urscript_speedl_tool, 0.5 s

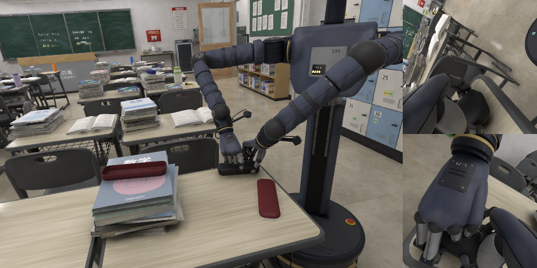R 113 482 830, 14 99 3, 12 1 -99, 35, tips 16 13 111, 16 81 111, 6 45 63, -10 43 56, -22 42 51. L 161 488 836, -32 95 -4, 10 0 -99, 56, tips 14 -10 125, 24 -80 126, 6 -81 126, -10 -43 56, -22 -42 51. Camera 1267, -2 38 93, 100 7 0

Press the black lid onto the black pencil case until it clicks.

speedl(in_tool([0.000, 0.001, 0.004, 0.00, 0.00, 0.00]), a=5) # right
rq_move(202) # right
set_thumb([0.000, 0.000, 0.000]) # right
set_index([0.000, 0.000, 0.000]) # right
set_middle([0.000, 0.000, 0.000]) # right
set_ring([0.000, 0.000, 0.000]) # right
set_little([0.000, 0.000, 0.000]) # right
speedl(in_tool([-0.001, 0.000, -0.017, 0.00, 0.00, 0.00]), a=5) # left
rq_move(56) # left
set_thumb([-0.001, 0.026, 0.000]) # left
set_index([0.000, -0.028, 0.000]) # left
set_middle([0.000, -0.025, 0.001]) # left
set_ring([0.000, 0.004, 0.007]) # left
set_little([0.000, 0.002, 0.003]) # left
